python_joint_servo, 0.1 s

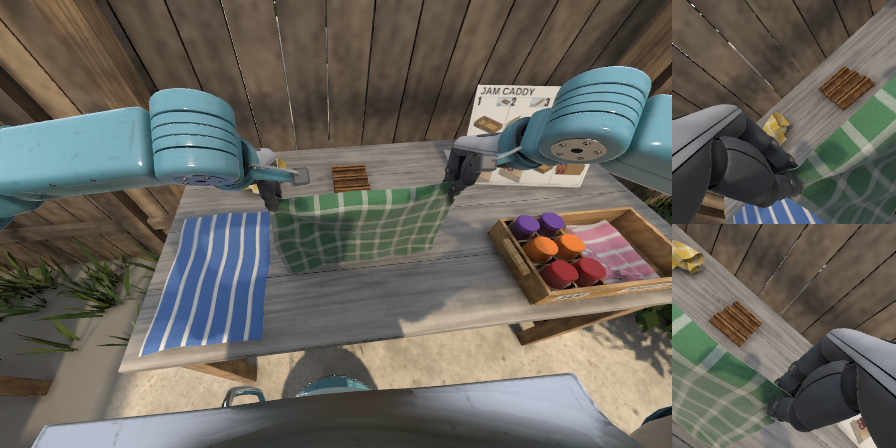R joints 77 68 -65 133 59 -81 63, 438 -250 1069, -1 4 -100, 100 2 -1, 0, tips 15 43 123, 22 50 125, 4 44 124. L joints 89 33 -80 128 53 -99 91, 431 81 1070, 0 -4 -100, -100 -2 0, 0, tips 14 -41 124, 21 -52 126, 4 -48 124. Torso joints 346. Base. Camera 129 -6 1394, 60 -5 -80, -8 -100 0
right.servo_j([1.348, 1.180, -1.134, 2.324, 1.030, -1.421, 1.106])
right.gripper.move(0.000)
right.move_thumb(0.015, 0.043, 0.123)
right.move_index(0.022, 0.050, 0.125)
right.move_middle(0.004, 0.044, 0.124)
left.servo_j([1.559, 0.568, -1.389, 2.236, 0.924, -1.722, 1.591])
left.gripper.move(0.000)
left.move_thumb(0.014, -0.041, 0.124)
left.move_index(0.021, -0.052, 0.126)
left.move_middle(0.004, -0.048, 0.124)
torso.move(0.346)
base.move(0.000, 0.000, 0.000)

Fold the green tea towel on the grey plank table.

right.servo_j([1.308, 1.134, -1.174, 2.261, 0.956, -1.411, 1.080])
right.gripper.move(0.001)
right.move_thumb(0.019, 0.074, 0.107)
right.move_index(0.018, 0.025, 0.112)
right.move_middle(0.005, 0.036, 0.118)
left.servo_j([1.528, 0.555, -1.433, 2.161, 0.883, -1.690, 1.538])
left.move_thumb(0.020, -0.075, 0.107)
left.move_index(0.019, -0.027, 0.114)
left.move_middle(0.005, -0.038, 0.119)
